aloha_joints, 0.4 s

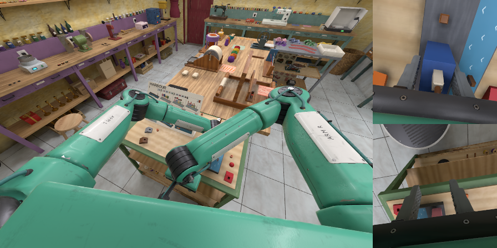R joints 86 4 -104 131 -103 82 -35, 262 39 227, 0 -1 -100, 29 96 -1, 46. L joints 78 4 -113 83 -101 65 67, 523 -71 68, 1 0 -100, -29 -96 -1, 46. Torso joints 817. Base. Camera 133 10 754, 64 9 -76, 14 -99 0
[1.365, 0.064, -1.980, 1.446, -1.755, 1.136, 1.175, 0.42, 1.496, 0.071, -1.817, 2.283, -1.789, 1.436, -0.606, 0.41, 0.817, 0.000, 0.000, 0.000]

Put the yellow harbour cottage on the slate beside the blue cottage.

[1.495, 0.095, -1.923, 1.534, -1.655, 1.212, 1.177, 0.42, 1.503, 0.069, -1.820, 2.283, -1.785, 1.430, -0.604, 0.41, 0.817, 0.000, 0.000, 0.000]
